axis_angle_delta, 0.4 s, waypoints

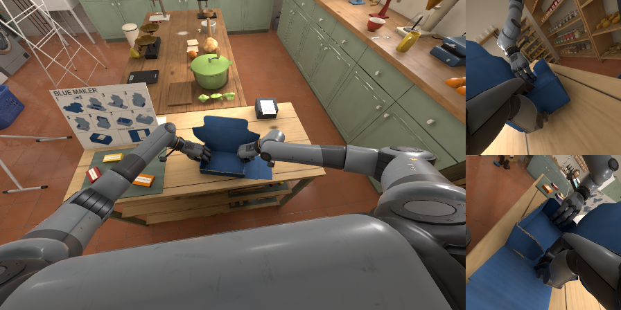R 491 -125 800, 12 -4 -99, 25 97 -1, 0, tips 16 36 123, 24 49 124, 6 51 124, -13 52 120. L 515 93 804, -4 -21 -98, 20 96 -21, 10, tips 17 -45 119, 26 -71 124, 6 -72 124, -15 -73 121. Head -8 59. Camera 116 -9 1493, 51 -7 -86, -14 -99 0

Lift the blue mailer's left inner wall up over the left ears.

right position: 0.0 0.0 0.0; rotation: 0.01 0.21 -0.98 0.5; thumb: 0.7 3.7 -2.0; index: -0.2 -2.5 -1.4; middle: 0.0 -1.1 -0.7; ring: 0.0 -0.2 -0.2
left position: -0.1 -0.4 0.0; rotation: 0.98 -0.20 -0.02 7.8; gripper: 0.0; thumb: 0.4 -2.3 -1.2; index: -0.2 2.0 -0.7; middle: 0.0 0.9 -0.3; ring: 0.0 0.5 -0.1
